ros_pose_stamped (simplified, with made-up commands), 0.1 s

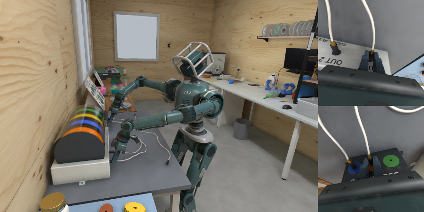R 518 -369 59, 35 -10 -93, 27 96 0, 13. L 659 171 61, 36 -10 -93, 26 96 0, 13. Base. Camera 916 1056 664, -48 -82 -31, -87 50 3
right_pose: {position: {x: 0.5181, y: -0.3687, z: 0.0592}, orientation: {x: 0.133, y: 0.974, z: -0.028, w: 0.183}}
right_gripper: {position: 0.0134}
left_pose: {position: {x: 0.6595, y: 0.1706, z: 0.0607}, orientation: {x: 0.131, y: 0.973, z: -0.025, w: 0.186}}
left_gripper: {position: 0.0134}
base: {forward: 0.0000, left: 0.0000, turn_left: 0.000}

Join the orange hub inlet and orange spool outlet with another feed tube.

right_pose: {position: {x: 0.5384, y: -0.3743, z: 0.0600}, orientation: {x: 0.133, y: 0.969, z: -0.027, w: 0.206}}
right_gripper: {position: 0.0004}
left_pose: {position: {x: 0.6772, y: 0.1643, z: 0.0615}, orientation: {x: 0.131, y: 0.969, z: -0.029, w: 0.206}}
left_gripper: {position: 0.0004}
